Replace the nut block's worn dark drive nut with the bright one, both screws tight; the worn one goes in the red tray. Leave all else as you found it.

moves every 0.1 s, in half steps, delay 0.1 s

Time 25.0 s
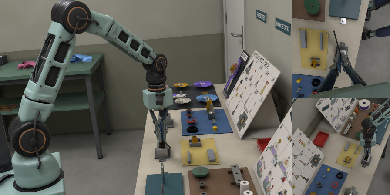C519 R499650560500600500409500459003e443531514

R503500503500390500500
R503500503500390500500
R503500503502390501500
R501500504502390501500
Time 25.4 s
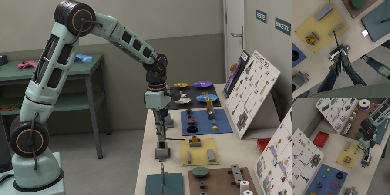C519 R500650560500600500479500402003e448532509

R501500504500394500500e510504486
R499500504501410498500
R499500502502436499500
R502500501502468501500
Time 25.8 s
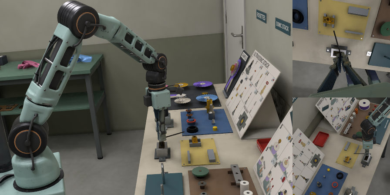C519 R500650561500600500538500408003e449532507

R502500501500490500500
hold
hold
R500494500500506500500
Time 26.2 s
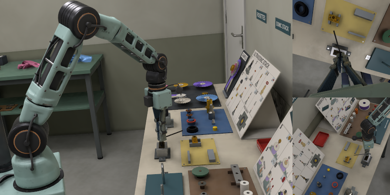C519 R500650561500600500547500412003e450533506

R500490500500518500500
R500490500500548500500
R501494498500578500500
R501498498500598500500
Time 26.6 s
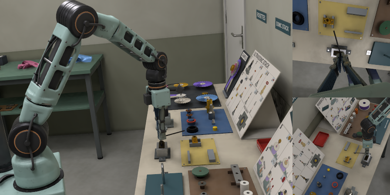C519 R500648561500600501524501403003e449532506

R499500496498610499500
R499502496498612499500
R499500496500614500500
R497500497500614500500
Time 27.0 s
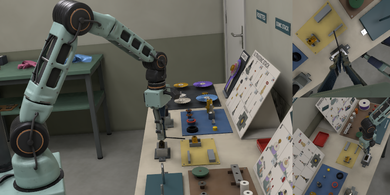C519 R500648560501600500437501423003e444530511

R497500497498614499500
R499500498498614499500
R496500499500614500500
R496500501500614500500
